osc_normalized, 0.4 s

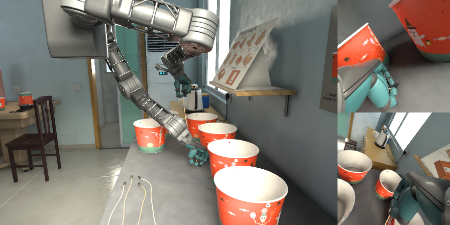R 421 132 276, 1 1 -100, 73 69 1, 0, tips 18 38 105, 19 54 107, 7 45 63, -10 43 56. L 442 -51 -4, 0 0 -100, -98 -21 0, 0, tips 17 -36 106, 18 -58 108, 6 -44 74, -10 -40 66. Base. Camera 113 -943 453, 21 95 -21, 97 -22 -2

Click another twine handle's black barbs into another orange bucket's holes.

[0.000, 0.000, 0.000, 0.000, 0.000, 0.000, 1.00, 0.000, 0.000, 0.000, 0.000, 0.000, 0.000, 0.000, 0.000, 0.000, 0.000, 0.000, 0.000, 0.000, 0.000, 0.000, 0.000, 0.000, 0.000, 0.99, 0.019, -0.100, -0.074, 0.023, 0.097, -0.076, 0.000, 0.000, -0.020, 0.000, -0.001, -0.023, 0.000, 0.000, 0.000]
